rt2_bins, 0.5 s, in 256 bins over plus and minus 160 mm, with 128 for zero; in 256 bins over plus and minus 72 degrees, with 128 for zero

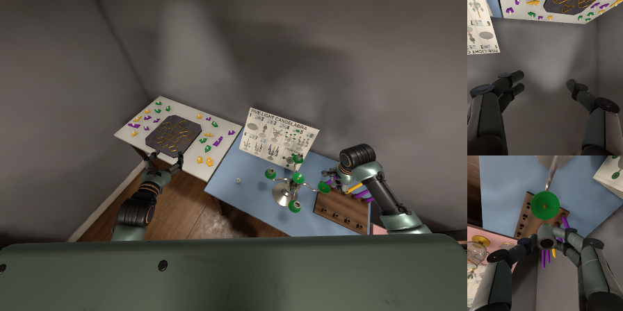R 381 -468 1032, 1 -27 -96, 100 0 1, 20, tips 0 -18 145, 12 19 146, -12 18 146. L 452 243 1176, 96 -8 -25, 13 98 17, 68, tips 0 43 146, 12 -41 147, -12 -42 147. Base. Camera 122 -2 1683, 54 -1 -84, -2 -100 0

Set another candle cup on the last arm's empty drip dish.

0 129 129 126 128 127 127 245 128 128 128 128 128 128 128 128 128 128 128 128 128 128 128 118 128 128 128 128 128 128 128 128 128 128 128 128
